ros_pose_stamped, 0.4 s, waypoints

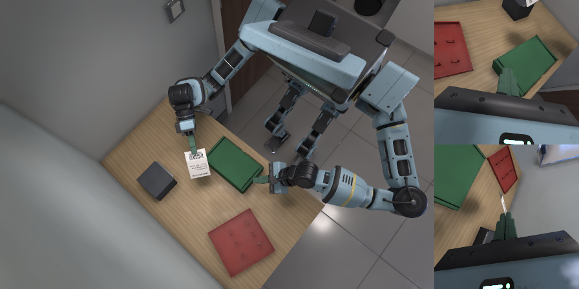R 594 -132 1035, 48 64 -60, 34 49 80, 0. L 506 97 925, 45 -61 -65, -73 -67 11, 0. Base. Camera 728 247 2040, -19 -31 -93, -68 73 -10
right_pose: {position: {x: 0.5937, y: -0.1319, z: 1.0347}, orientation: {x: 0.274, y: 0.851, z: 0.422, w: 0.148}}
right_gripper: {position: 0.0001}
left_pose: {position: {x: 0.5061, y: 0.0966, z: 0.9249}, orientation: {x: 0.841, y: -0.345, z: 0.358, w: 0.215}}
left_gripper: {position: 0.0000}
base: {forward: 0.0000, left: 0.0000, turn_left: 0.000}

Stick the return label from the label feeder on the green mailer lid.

right_pose: {position: {x: 0.5232, y: -0.0714, z: 1.0008}, orientation: {x: 0.078, y: 0.894, z: 0.440, w: 0.044}}
right_gripper: {position: 0.0000}
left_pose: {position: {x: 0.5061, y: 0.0966, z: 0.9248}, orientation: {x: 0.841, y: -0.345, z: 0.358, w: 0.215}}
base: {forward: -0.0001, left: -0.0001, turn_left: 0.000}
